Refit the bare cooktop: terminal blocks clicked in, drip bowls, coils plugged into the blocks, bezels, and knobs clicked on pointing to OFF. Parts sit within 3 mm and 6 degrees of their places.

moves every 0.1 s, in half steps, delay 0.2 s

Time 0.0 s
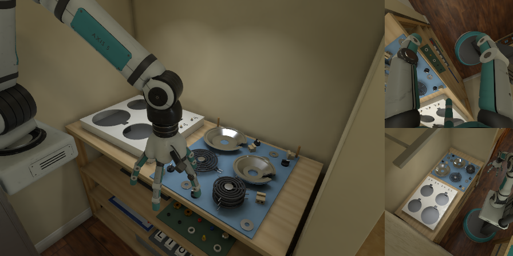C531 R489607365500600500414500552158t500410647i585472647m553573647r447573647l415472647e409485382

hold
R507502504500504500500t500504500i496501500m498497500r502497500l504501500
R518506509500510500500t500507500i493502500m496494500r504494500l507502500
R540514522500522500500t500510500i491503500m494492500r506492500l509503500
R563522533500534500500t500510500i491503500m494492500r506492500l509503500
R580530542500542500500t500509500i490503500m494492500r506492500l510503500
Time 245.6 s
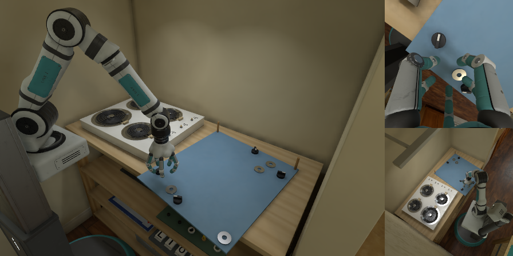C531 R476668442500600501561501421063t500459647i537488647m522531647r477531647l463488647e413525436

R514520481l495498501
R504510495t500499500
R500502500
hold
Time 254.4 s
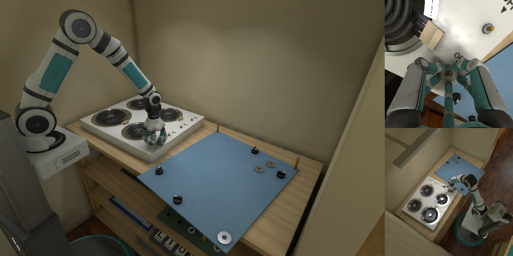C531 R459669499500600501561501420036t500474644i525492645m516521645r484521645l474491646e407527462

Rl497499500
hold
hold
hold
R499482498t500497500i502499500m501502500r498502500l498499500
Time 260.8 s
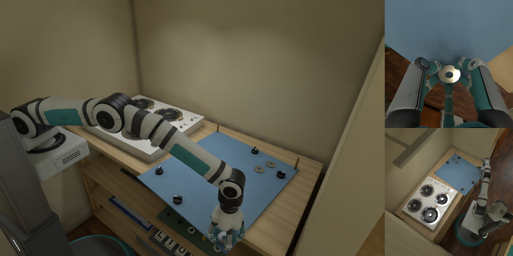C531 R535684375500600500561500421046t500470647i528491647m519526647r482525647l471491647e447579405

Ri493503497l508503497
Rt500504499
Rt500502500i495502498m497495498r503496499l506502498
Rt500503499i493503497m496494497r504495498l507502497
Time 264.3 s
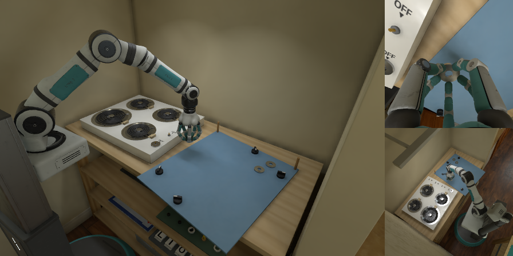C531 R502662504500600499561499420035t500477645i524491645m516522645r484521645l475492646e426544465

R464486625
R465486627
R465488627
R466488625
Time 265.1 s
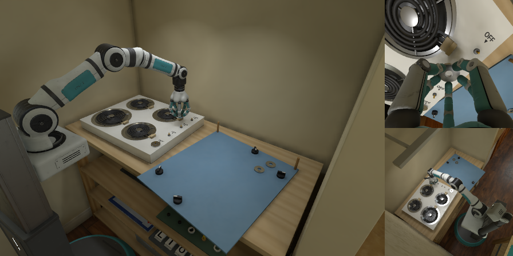C531 R487657560500600499561499420035t500477645i524491645m516522645r484521645l475492646e420562491

R487492546
R493494525
hold
hold
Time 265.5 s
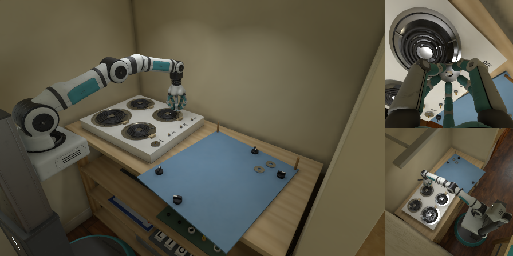C531 R482656578500600499561500420035t500477645i524491645m516522645r484521645l475492646e419577499

R499498496
hold
hold
hold
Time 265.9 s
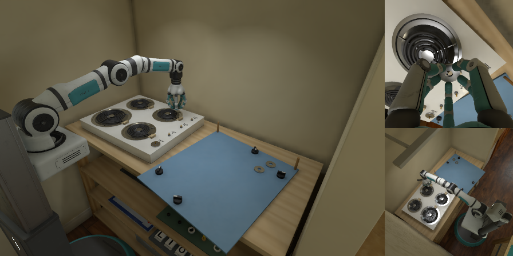C531 R482655579500600500561500421035t500477645i524491645m516522645r484521645l475492646e419579500

R502498494
R502498492
hold
hold
R499498498
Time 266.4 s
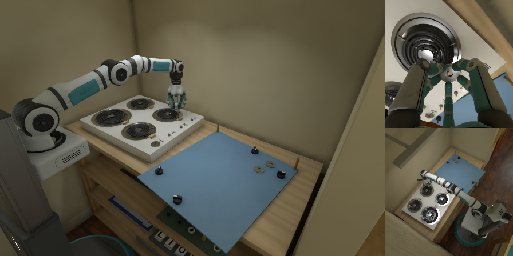C531 R482655579500600500561500421035t500477645i524491645m516522645r484521645l475492646e419578500

hold
B501493500
B502479500
B503463500
B504453500
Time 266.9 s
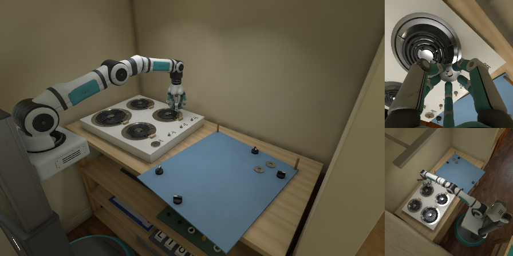C531 R483655579500600500561500420035t500477645i524491645m516522645r484521645l475492646e420578499

B504451500
B504457500
B503470500
B501487500
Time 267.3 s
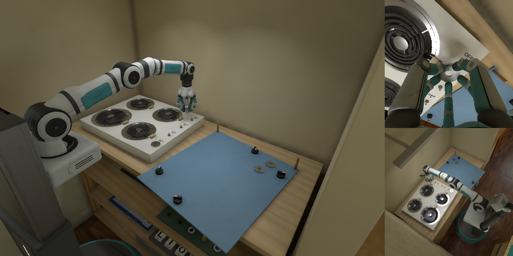C531 R501656569500600500561500420035t500477645i524491645m516522645r484521645l475492646e437579491

hold
hold
hold
hold
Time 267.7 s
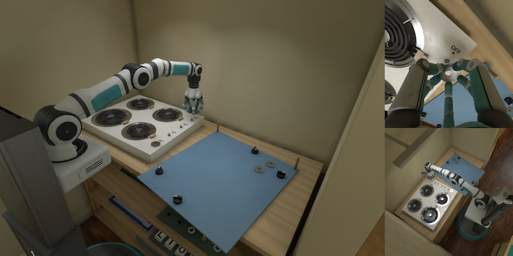C531 R507655566500600500561500421035t500477645i524491645m516522645r484521645l475492646e443578487

hold
hold
hold
hold
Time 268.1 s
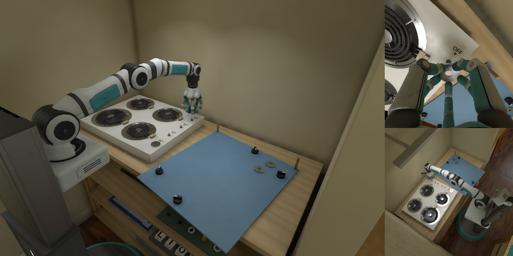C531 R507656566500600500561500420035t500477645i524491645m516522645r484521645l475492646e443578487

hold
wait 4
R499514498
R499530498
R498540499499500502500
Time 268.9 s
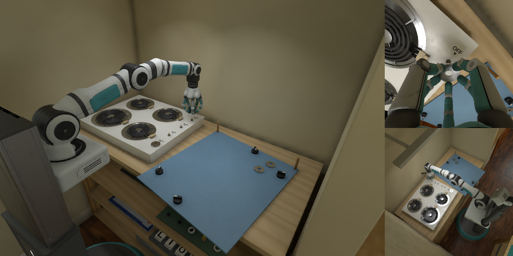C531 R507655566500600500561500421035t500477645i524491645m516522645r484521645l475492646e443578487

R498542499
R497540497
R497530497
R499518498500500500500
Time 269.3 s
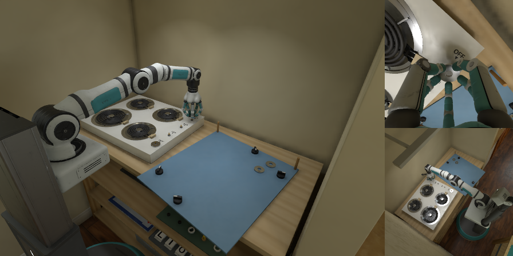C531 R507664567499600499561500420035t500477645i524491645m516522645r484521645l475492646e444584488

R501512498
hold
hold
hold
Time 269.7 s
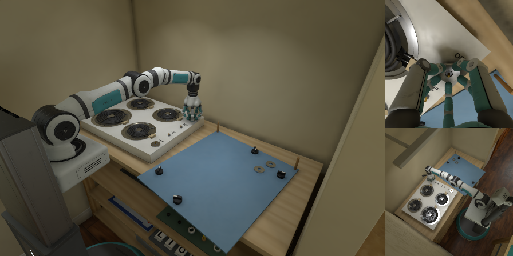C531 R506669567499600499561500421035t500477645i524491645m516522645r484521645l475492646e444588489

Rt500510495i484506491m490486491r510487492l517506491
Rt500501498i494503496m496494496r505495496l507503496
Rt500491501i506499500m503504500r498505500l495499500
Rt500487502i510498502m505507502r495508502l491497501
Rt500488502i511498502m506509502r494509502l490497501
Rt500494501i507498501m504505501r496505501l494498501
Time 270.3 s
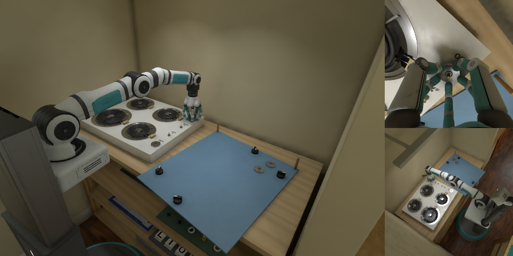C531 R506669567499600499561500420039t500473645i526491645m517523645r484522645l473491645e444588489

R497498495i502499500
hold
hold
hold
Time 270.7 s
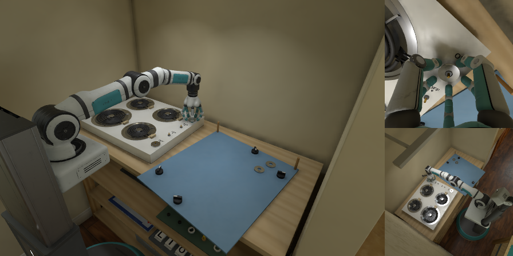C531 R506669567499600499561500420056t500464647i534489646m521529646r479529646l466489646e444587489

R499482498t500497500i503499500m501502500r498502500l497499500
R502466494
R513456483t500498500m501502500
R526460466
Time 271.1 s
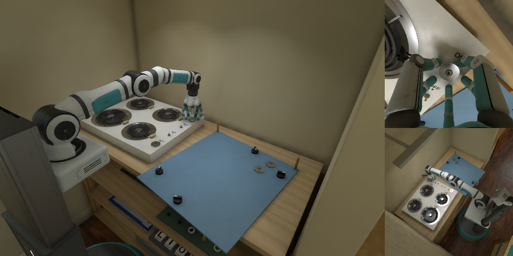C531 R506667567499600499561500421059t500462647i535488646m522530646r478530646l465488646e444587489

R549478445
R567504428
R578526418
R575536420501500498500
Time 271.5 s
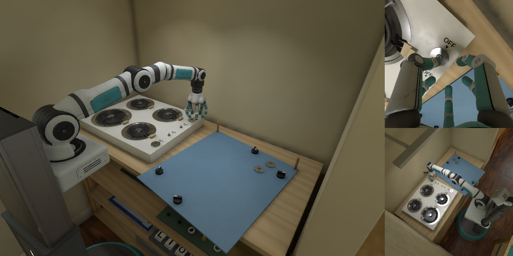C531 R515661558499600499561500420061t500461647i537488646m523531646r477531646l463488646e447580485

R564536431
R551526446
R534518462
R520512474
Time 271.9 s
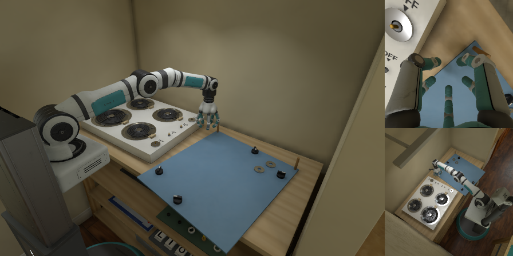C531 R530669543500600500561500420061t500461647i537488646m523531646r477531646l463488646e454582478

R508504488
hold
hold
hold
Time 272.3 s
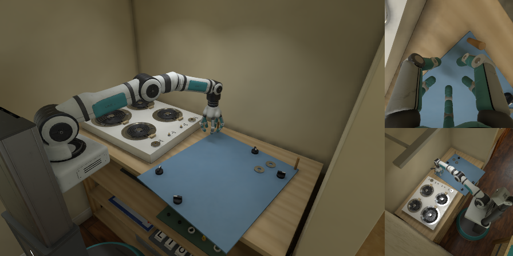C531 R534671538500600500561500420061t500461647i537488646m523531646r477531646l463488646e457586475

hold
hold
R496496499
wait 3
B500498500
B499492500
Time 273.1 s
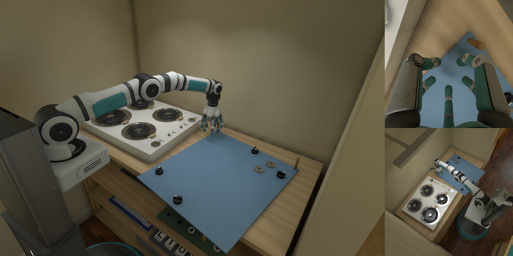C531 R534671539500600500561500420061t500461647i537488646m523531646r477531646l463488646e457585476

B497482500
B495472500
R502498492502500501500 B494464500
B494456500
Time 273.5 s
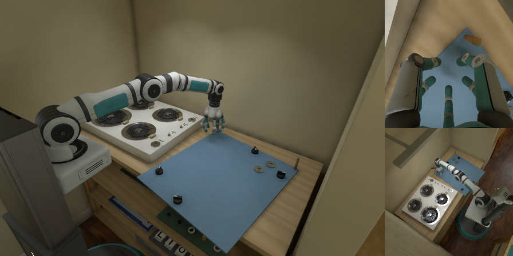C531 R537671536500600499561499421061t500461647i537488646m523531646r477531646l463488646e460585473

B493450501
B492445501
B491441500
B490438500
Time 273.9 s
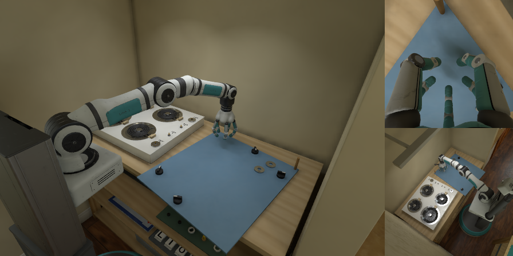C531 R553671522500600500561500421061t500461647i537488646m523531646r477531646l463488646e474585461

B490437500
B491437500
B491438501
R498500499 B491441501
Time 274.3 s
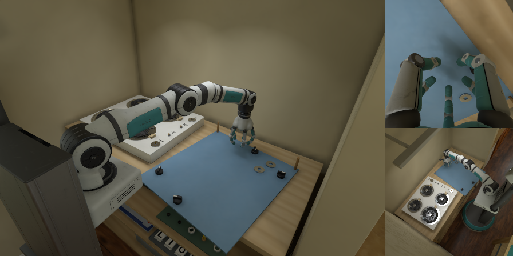C531 R574671504500600500561500421061t500461647i537488646m523531646r477531646l463488646e494585443

B492446500
B493452500
B494459500
B495467500
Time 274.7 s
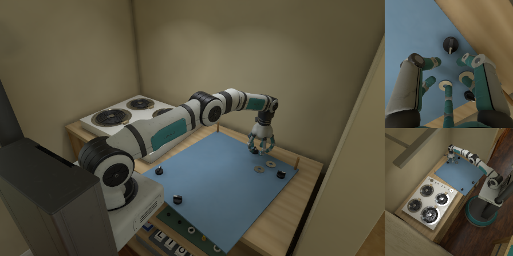C531 R594671488500600500561500421061t500461647i537488646m523531646r477531646l463488646e514585426

B496475500
B497484500
B499493500
hold
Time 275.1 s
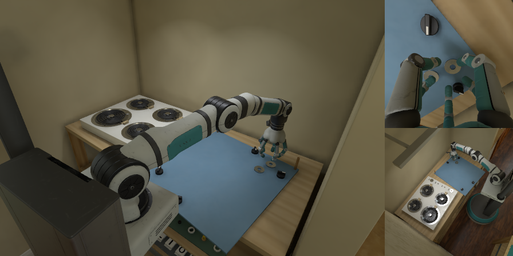C531 R604671479500600500561500421061t500461647i537488646m523531646r477531646l463488646e526585417

hold
hold
hold
hold
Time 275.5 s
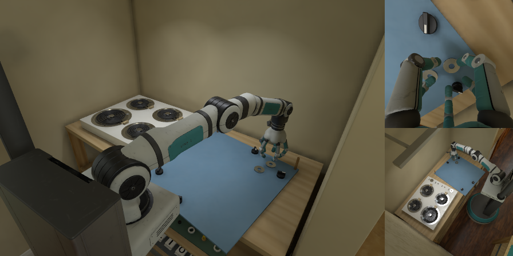C531 R604671479500600500561500421061t500461647i537488646m523531646r477531646l463488646e527585416

hold
hold
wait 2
R499510496
R502522494
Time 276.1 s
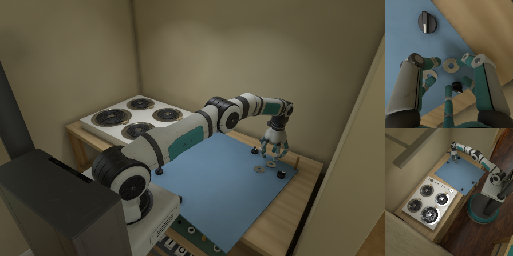C531 R604671479500600500561500421061t500461647i537488646m523531646r477531646l463488646e528585415

R507536491
R507540491
R504538493
R502528494
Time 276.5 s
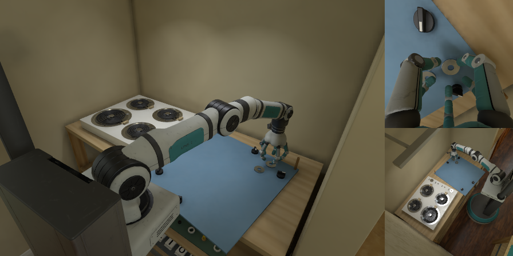C531 R605676478500600500561500421061t500461647i537488646m523531646r477531646l463488646e528589415

R499520496
R499510498
R496506499
hold
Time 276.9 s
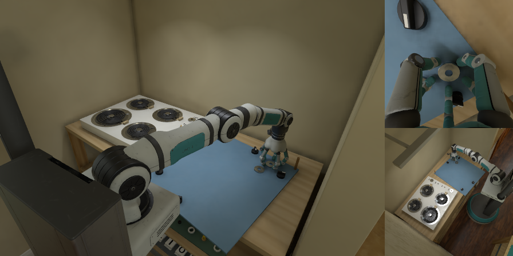C531 R606683477500600500561500421061t500461647i537488646m523531646r477531646l463488646e529594415

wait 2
Rt500504500i497501500m499498500r502498500l503501500
Rt500505500i496501500m498496500r503497500l504501500
Rt500505500l504501500
Rt500505500i496501500m498496500r503497500l504501500
